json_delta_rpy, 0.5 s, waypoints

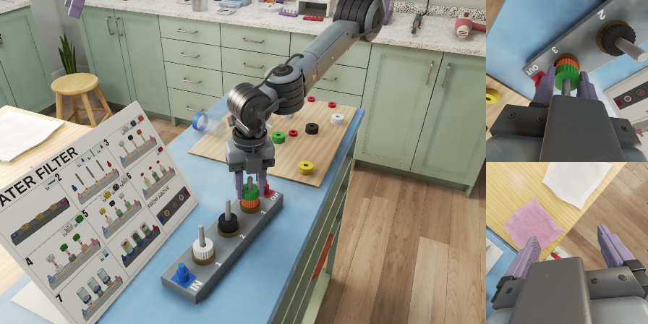R 429 -382 353, 46 -14 -88, -29 -96 0, 94. L 378 279 79, 0 0 -100, 86 -51 0, 37. Base. Camera 839 780 638, -54 -61 -58, -74 67 -1

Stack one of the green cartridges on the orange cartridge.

{"right": {"position": {"x": -0.1, "y": -0.2, "z": 0.3}}, "left": {"position": {"x": -1.4, "y": 0.1, "z": -1.0}, "rotation": {"roll": 0.0, "pitch": 0.0, "yaw": 0.1}, "grip": 0.59}, "base": {"forward": 0.2, "left": 0.1, "turn_left": 0.0}}
